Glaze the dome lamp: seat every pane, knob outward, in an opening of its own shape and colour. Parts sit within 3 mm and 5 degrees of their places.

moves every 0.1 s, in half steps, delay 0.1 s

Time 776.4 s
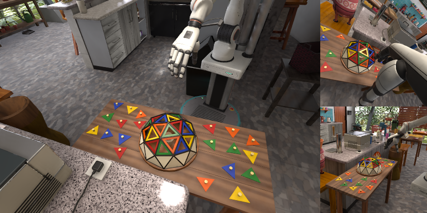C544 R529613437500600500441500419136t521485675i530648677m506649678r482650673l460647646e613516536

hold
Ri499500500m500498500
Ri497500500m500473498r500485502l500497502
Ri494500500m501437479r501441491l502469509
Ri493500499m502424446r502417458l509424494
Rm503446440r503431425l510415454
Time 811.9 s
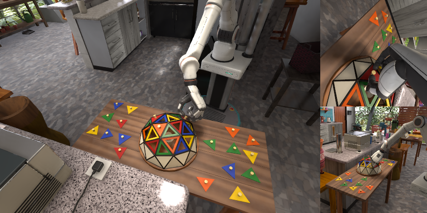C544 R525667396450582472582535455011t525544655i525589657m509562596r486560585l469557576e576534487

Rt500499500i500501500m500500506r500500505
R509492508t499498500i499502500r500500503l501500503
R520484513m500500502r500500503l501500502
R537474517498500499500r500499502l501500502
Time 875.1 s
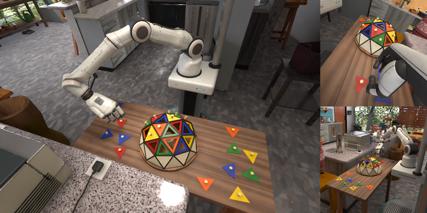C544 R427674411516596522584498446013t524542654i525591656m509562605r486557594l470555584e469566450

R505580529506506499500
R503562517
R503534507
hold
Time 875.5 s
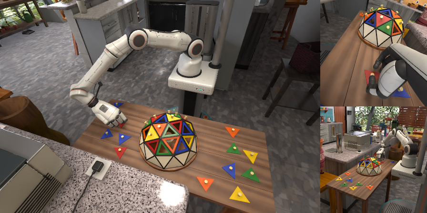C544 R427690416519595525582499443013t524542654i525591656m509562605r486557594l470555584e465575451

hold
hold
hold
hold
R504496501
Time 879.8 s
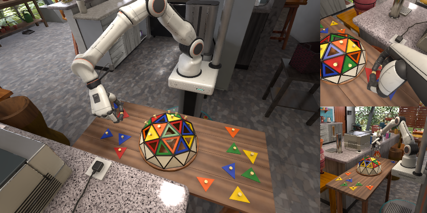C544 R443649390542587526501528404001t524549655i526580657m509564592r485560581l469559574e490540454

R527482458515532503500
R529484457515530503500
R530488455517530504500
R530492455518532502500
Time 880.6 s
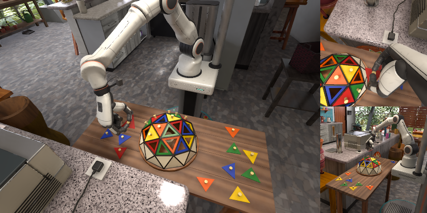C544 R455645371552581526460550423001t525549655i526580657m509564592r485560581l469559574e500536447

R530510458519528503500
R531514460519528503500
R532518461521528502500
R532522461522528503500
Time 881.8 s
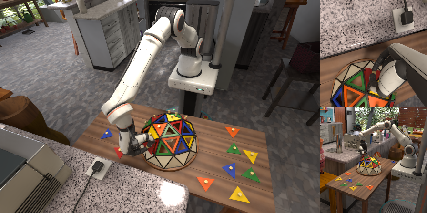C544 R478663350564572527430569482001t525549655i526580657m509564592r485560581l469559574e506551425

hold
hold
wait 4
R504506508504500501500
R508514513507500500500
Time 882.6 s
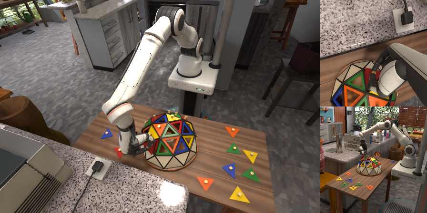C544 R477663349564572527430569481001t525549655i526580657m509564592r485560581l469559574e506551425

R510514514506500502500
R508510513504500501500
R508508510
R507506507
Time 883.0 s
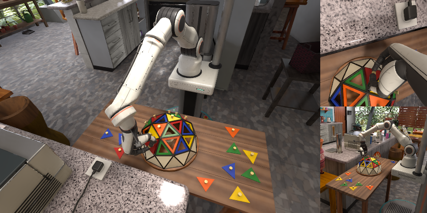C544 R479666352564571530430570485001t525549655i526580657m509564592r485560581l469559574e506552424

R506504506
R506504506
hold
hold
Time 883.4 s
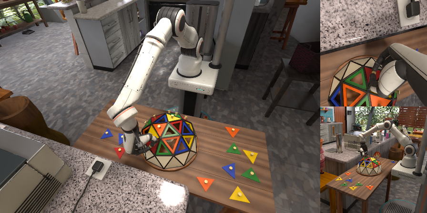C544 R480667353564571531430570485001t525549655i526580657m509564592r485560581l469559574e506551424

hold
Rt500503499i500497499
Rt500501500i500499500
Rt500499500i500501500
Rt500499500i500501500
Rt500498500i500502500
Rt500497500i500503500
Rt500494500i499508499m500499502r500499502l500499502
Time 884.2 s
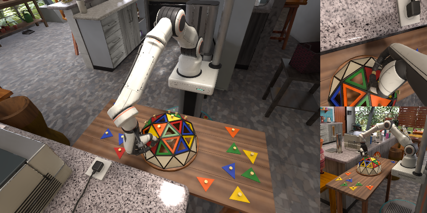C544 R480667353564571531430570485004t524547655i526582657m509564592r485560581l469559574e506551424

Rt500496500m500499507l501498505
Rt500499500i499504500m499500508r500498509l500499505
Rm499500508l501498507
R499496502t500499499i500502500m500500503r500499506
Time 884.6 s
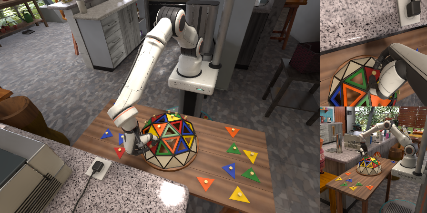C544 R481667353564571531430570485011t524543655i525589657m509563599r486558588l469557579e506551424

R493490496m500500503r500500503l501498504
R486484488t500498500m500500503r500500503l501500502
R468482486499500504500
R450482489497500508500m500500502
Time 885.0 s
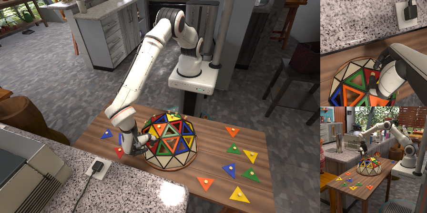C544 R478665351563571530430569485013t524542654i525591656m509562603r486557593l470556584e506552424

R438492503495504518500m500500502
R433504518491508528500
R435512527488508533500
R440518530489508536500
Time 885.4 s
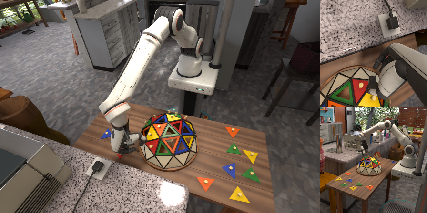C544 R464665352553581525419557485014t524541655i525591656m509562605r486557594l470556584e504551426

R441522531489510536500
R444526530487510534500
R446530531487510534500
R450532529487510534500
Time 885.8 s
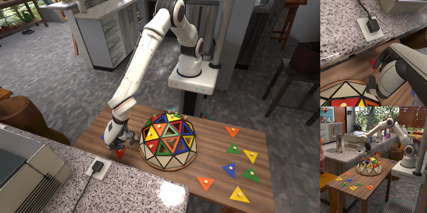C544 R449672358532594515407534487014t524542655i525591656m509562605r486557594l470556584e506544431

R454534527488510533500
R459538526487508530500
R469540522487508527500
R476542518489508524500
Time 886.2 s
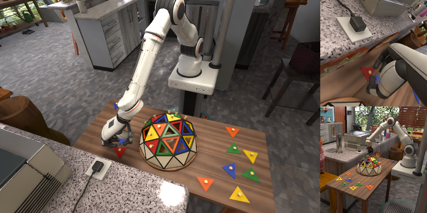C544 R438680363511599504401512491014t524542655i525591656m509562605r486557594l470556584e506543433

R485546512492504519500
R492550509494502513500
R497534505496502507500
hold
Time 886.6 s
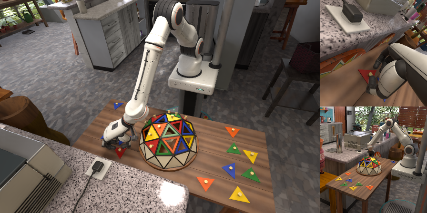C544 R434690365500600499400500494014t524542655i525591656m509562605r486557594l470556584e504547430

hold
hold
R501510503
R502518504t500503500i500497500
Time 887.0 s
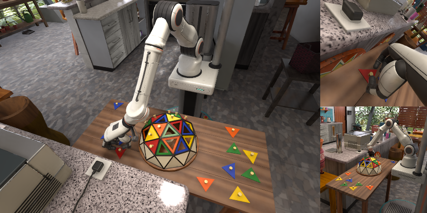C544 R434690365499600498400499494014t524542655i525591656m509562605r486557594l470556584e504547429

R502520504t500505500i500495500
R502514501t500505500i500495500
Ri500495500
Rt500502500i500495500
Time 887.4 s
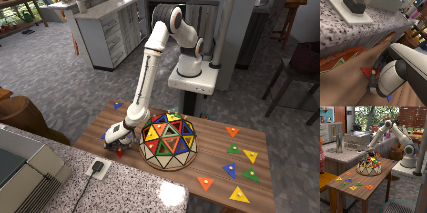C544 R434694365500600499400500495008t524546655i525587657m509562605r486557594l470556584e503550428

Rt500502500i501495500
Rt500503500i501495500
Rt500504500i501495500
Rt500504500i500495500
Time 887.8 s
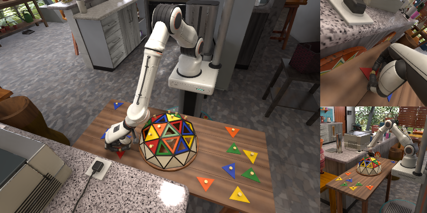C544 R434695365500600499400499494002t524548655i526582657m509562605r486557594l470556584e503550428

Rt500501499i500498499m500500499
Rt501502497i501497497m500499495r500500496l500500497
R502498501i501497497l501500496
R502488501t501505498i501495498m500500495r500500496l501501496
R502472501i500496499m500500495r500500496l501501496
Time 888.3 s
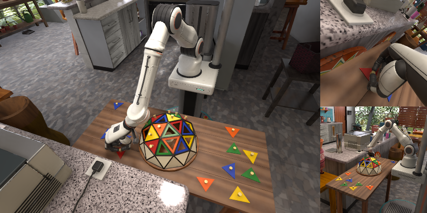C544 R434695365500600499400499495000t524549654i526580656m509562602r486557591l470556583e503550428

R503450502500498500500
R506430502502494501500m500500496r500501496l500501497
R512412503501484503500t500504499m500500496r500501496l500501497
R519406503501474503500
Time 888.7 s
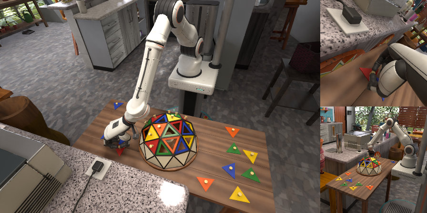C544 R435685365499600499400499492000t525550654i526580657m509562596r486557586l470557578e506544432

R521412504502468504500i501495498m500501497r500501497l500501498
R521424504502464504500
R522430503502462504500r499502498
R522434503502464504500
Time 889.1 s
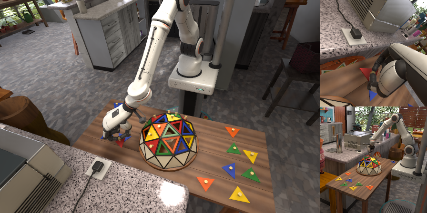C544 R439666366496600499405496470000t524550655i526580657m509563592r486559582l469559575e513532444

R524436504503464502500
R527438506503462502500
R529440507502464504500
R528444504504466505500
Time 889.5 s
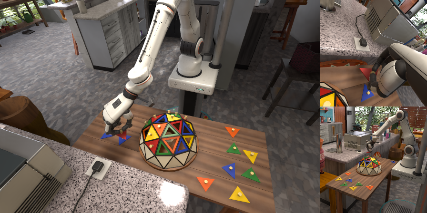C544 R444652366492600500417494444000t524550655i526579657m509563592r485560581l469559574e519524455

R527450503505470503500
R526456505504474501500
R526462505503476499500
R524464504503476499500
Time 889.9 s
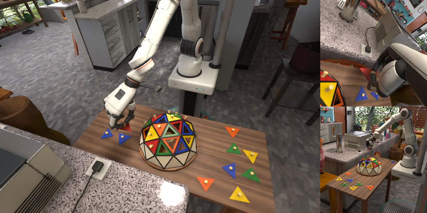C544 R449642367489599501431493428000t524550655i526579657m509563592r485560581l469559574e525520464

R527466503504476501500
R528466504504476501500
R532462502503474502500
R536460504504472501500
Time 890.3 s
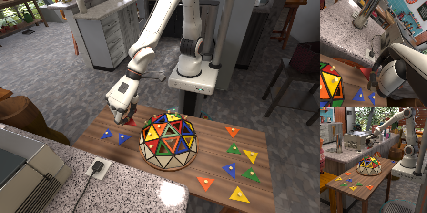C544 R455633367487599502448494415000t524550655i526579657m509563592r485560581l469559574e529518470

R543458504506468502500
R548454503506464502500
R554456505507464500500
R558462507509464501500
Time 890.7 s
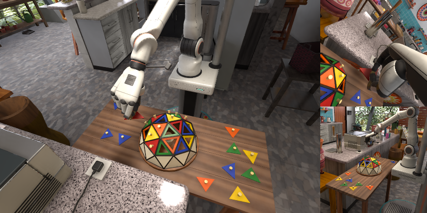C544 R464624368483598502470497405000t524550655i526579657m509563592r485560581l469559574e534517476

R561468506509464501500
R563474506509464501500
R565482507509464501500
R568490506509464501500
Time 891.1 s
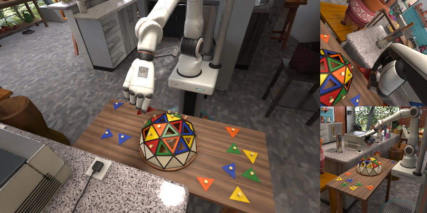C544 R477617369479598503497503400000t524550655i526579657m509563592r485560581l469559574e538516482

R568500506510464499500
R569510507512464500500
R565522507512464500500
R562530507512464500500
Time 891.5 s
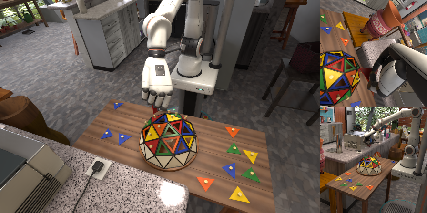C544 R491616370475597504525510404000t524550655i526579657m509563592r485560581l469559574e540516484

R558536507513464499500
R553542506513466502500
R549550506513466502500
R546556506512466500500
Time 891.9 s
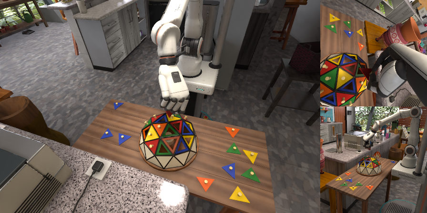C544 R504624371472596505549519415000t524550655i526579657m509563592r485560581l469559574e539516481

R543568507512468500500
R538578508510472499500
R524576506507480500500
R512564508503490499500
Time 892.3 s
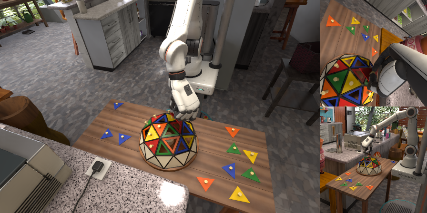C544 R513639372469595507568527432000t524550655i526579657m509563592r485560581l469559574e536517472

R504536505
R499510504
hold
hold
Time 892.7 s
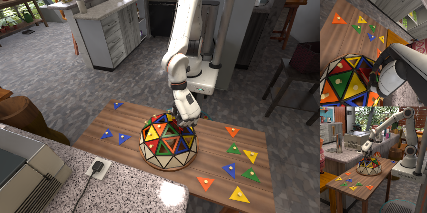C544 R515648373468595507571528435000t524550655i526579657m509563592r485560581l469559574e535518467

R495508504498500496500
R491518503496500495500
R488520504498500496500
R491516503498500496500
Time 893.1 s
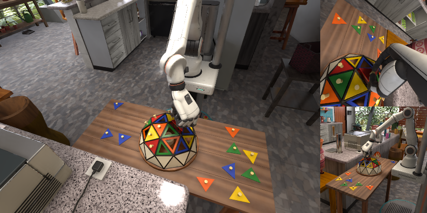C544 R514650373470595505572526435000t524550655i526579657m509563592r485560581l469559574e534518466

R493512503
R496510502
R496508502
R498506503
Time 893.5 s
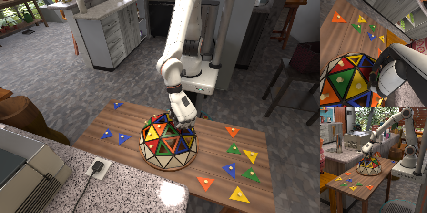C544 R512653373472596504572524435000t524550655i526579657m509563592r485560581l469559574e532519464

hold
R499500502
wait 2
Rt501503499i501496498
Rt500501500i500499500
Rt500499500i500501500
Rt500499500i500501500
Rt500498500i500502500
Rt500497500i500502500
Rt500494500i499507499m500500502r500499502l500499502
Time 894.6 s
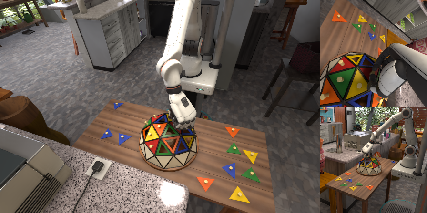C544 R512654373472596504572524435003t524548655i526581657m509563592r485560581l469559574e532519464

Ri499508499m500499507l501497504
Rt500498500i499505500m500500509r501496505l500499504
Rt500501500m500500509r500499508
R502496501t501500500i499501500m500500506l501500502
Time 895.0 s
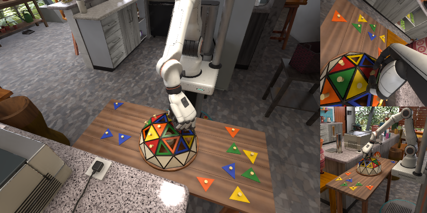C544 R512654373472596504572524435012t524543655i525589657m509562598r486558585l469557578e532519463

R504486501t500499500i499502500r500501505l501500502
R510476499m500500502r500500503l501500502
R527464496r500500503l500500502
R546458492499502497500l500500502
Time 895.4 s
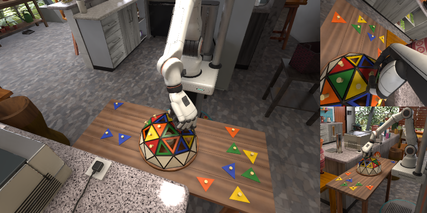C544 R513652373472596504572524435012t525543655i524591657m509562604r486557592l469557580e533519465

R571474489499508490500i500500499r500500501l500500502
R589500489501512484500l501499502
R594522488500514481500
R593532487500514478500
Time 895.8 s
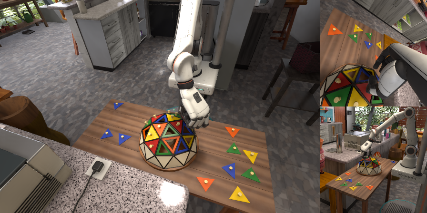C544 R528647371478597506570520431013t524542655i524591656m509562605r486557594l469557583e536518468

R590540490501516477500l500499501
R590544490501518477500
R588550490500516478500
R585552491500516478500
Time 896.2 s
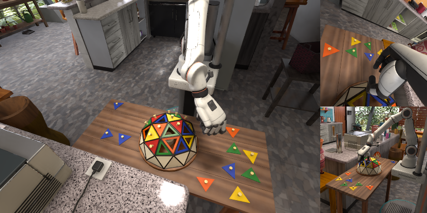C544 R549655367494599509563511423013t524542655i524591656m509562605r486557594l469555584e538520461

R584556493503518478500l501500500
R582558492503518478500
R579562492503516478500
R575566492503516478500
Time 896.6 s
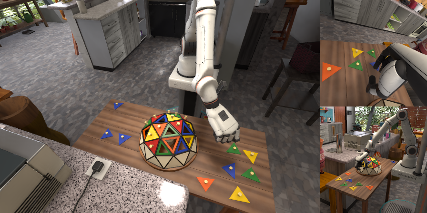C544 R569667365510599512554504416013t524542655i524591656m509562605r486557594l470555584e541524449

R568570492504516479500
R559574493502514482500
R541568496500510488500
R522556500499506494500
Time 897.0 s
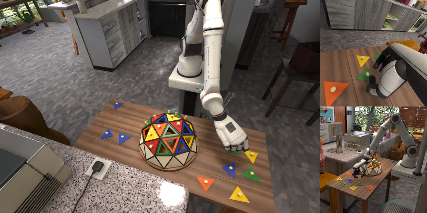C544 R585683363525596514545501411013t524542655i524591656m509562605r486557594l470555584e545533434

R509532501
R500510500498502499500
R497500501
hold
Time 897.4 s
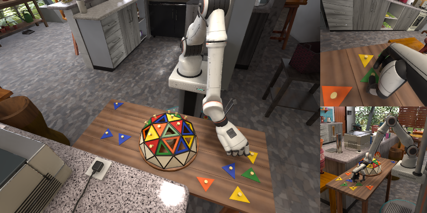C544 R589690362528595513543500410013t524542655i524591656m509562605r486557594l470555584e547538427

hold
hold
R499508502
R497518501t500503500i500498500
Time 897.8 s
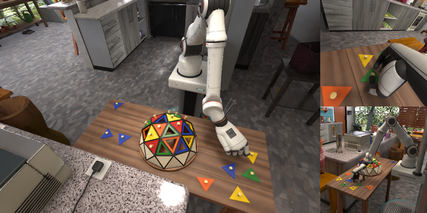C544 R589691362528595513543500410013t524542655i524591656m509562605r486557594l470555584e547538427

R497520501t500505500i500495500
R497514501
R498506503498500499500t500503500i501495500
Rt500502500i501495500
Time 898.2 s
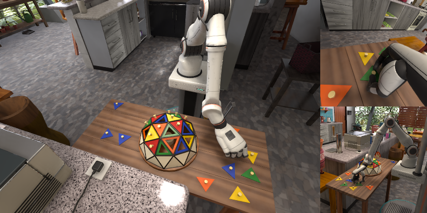C544 R588695362528595513543500410007t524546655i525587656m509562605r486557594l470555584e548541424

Rt500502500i501495500
Rt500503500i500495500
Rt500504500i500495500
Rt500500499i500499499
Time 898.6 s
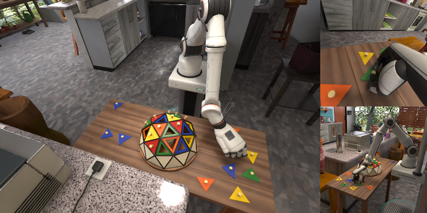C544 R588695362528595513543499410002t524549655i526582657m509562605r486557594l470555584e547541424

Rt501502498i501498498m500500498r500500497l500501498
Ri501497498m500500495r500500496l501500496
R499496502t500504499i500496499r500500496l501501496
R499488502m500500495r500500496l501501496
